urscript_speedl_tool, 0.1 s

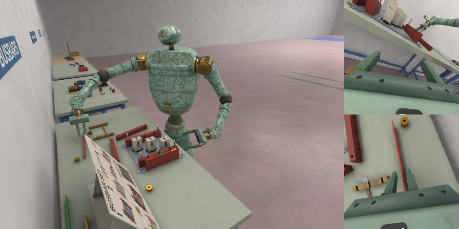R -584 618 1032, 21 85 -48, -91 0 -40, 24. L 86 706 1076, -97 7 -25, -26 -33 91, 110. Base. Camera 1532, -1 43 90, 100 2 0

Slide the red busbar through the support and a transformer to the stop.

speedl(in_tool([-0.051, -0.004, 0.079, 0.00, 0.00, 0.00]), a=5) # right
rq_move(199) # right
speedl(in_tool([0.000, 0.000, 0.000, 0.00, 0.00, 0.00]), a=5) # left
rq_move(0) # left
set_base([0.000, 0.000, 0.00])
